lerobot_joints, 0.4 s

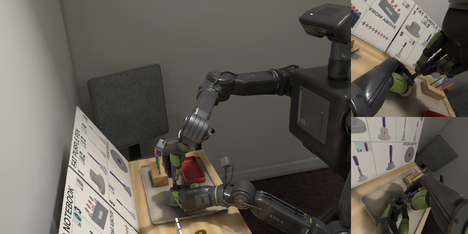R joints 99 -5 -99 59 -107 109 -53, 559 -10 109, 1 0 -100, 37 -93 0, 8, tips 16 36 125, 23 58 125, 6 60 126, -10 42 57, -21 41 52. L joints 19 12 -27 106 18 -38 82, 555 -7 57, 34 -90 -27, -94 -35 -1, 0, tips 15 -39 123, 16 -60 125, 7 -45 63, -10 -43 56, -22 -42 51. Torso joints 299. Base. Camera 721 919 723, -17 -90 -41, -97 22 -7
{"right_j1.pos": 98.7, "right_j2.pos": -5.2, "right_j3.pos": -99.3, "right_j4.pos": 58.5, "right_j5.pos": -106.6, "right_j6.pos": 109.2, "right_j7.pos": -53.1, "right_grip.pos": 8, "right_thumb_x.pos": 15.6, "right_thumb_y.pos": 35.7, "right_thumb_z.pos": 124.7, "right_index_x.pos": 23.4, "right_index_y.pos": 57.6, "right_index_z.pos": 125.3, "right_middle_x.pos": 5.9, "right_middle_y.pos": 59.8, "right_middle_z.pos": 125.7, "right_ring_x.pos": -9.6, "right_ring_y.pos": 41.6, "right_ring_z.pos": 57.2, "right_little_x.pos": -21.4, "right_little_y.pos": 41.2, "right_little_z.pos": 52.1, "left_j1.pos": 18.6, "left_j2.pos": 12.1, "left_j3.pos": -27.4, "left_j4.pos": 105.5, "left_j5.pos": 18.5, "left_j6.pos": -37.9, "left_j7.pos": 82.1, "left_grip.pos": 0, "left_thumb_x.pos": 14.9, "left_thumb_y.pos": -38.9, "left_thumb_z.pos": 123.0, "left_index_x.pos": 15.8, "left_index_y.pos": -59.9, "left_index_z.pos": 124.6, "left_middle_x.pos": 6.6, "left_middle_y.pos": -44.9, "left_middle_z.pos": 62.7, "left_ring_x.pos": -10.2, "left_ring_y.pos": -42.9, "left_ring_z.pos": 56.0, "left_little_x.pos": -22.0, "left_little_y.pos": -42.2, "left_little_z.pos": 50.9, "t1.pos": 299.2, "forward.pos": 0.0, "left.pos": 0.0, "turn_left.pos": 0.0}

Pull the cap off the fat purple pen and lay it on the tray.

{"right_j1.pos": 103.5, "right_j2.pos": -1.6, "right_j3.pos": -97.7, "right_j4.pos": 65.2, "right_j5.pos": -106.3, "right_j6.pos": 107.4, "right_j7.pos": -61.9, "right_grip.pos": 0, "right_thumb_x.pos": 14.6, "right_thumb_y.pos": 43.7, "right_thumb_z.pos": 122.7, "right_index_x.pos": 22.8, "right_index_y.pos": 55.0, "right_index_z.pos": 124.0, "right_middle_x.pos": 6.4, "right_middle_y.pos": 54.8, "right_middle_z.pos": 123.5, "right_ring_x.pos": -10.6, "right_ring_y.pos": 42.6, "right_ring_z.pos": 57.1, "right_little_x.pos": -21.1, "right_little_y.pos": 40.9, "right_little_z.pos": 52.8, "left_j1.pos": 18.5, "left_j2.pos": 12.2, "left_j3.pos": -27.4, "left_j4.pos": 105.6, "left_j5.pos": 18.4, "left_j6.pos": -37.8, "left_j7.pos": 82.1, "left_grip.pos": 1, "left_thumb_x.pos": 19.0, "left_thumb_y.pos": -76.1, "left_thumb_z.pos": 101.8, "left_index_x.pos": 28.4, "left_index_y.pos": -9.4, "left_index_z.pos": 86.5, "left_middle_x.pos": 6.5, "left_middle_y.pos": -45.0, "left_middle_z.pos": 62.7, "left_ring_x.pos": -10.3, "left_ring_y.pos": -43.1, "left_ring_z.pos": 55.8, "left_little_x.pos": -21.6, "left_little_y.pos": -42.2, "left_little_z.pos": 50.8, "t1.pos": 299.2, "forward.pos": 0.0, "left.pos": -0.1, "turn_left.pos": 0.0}
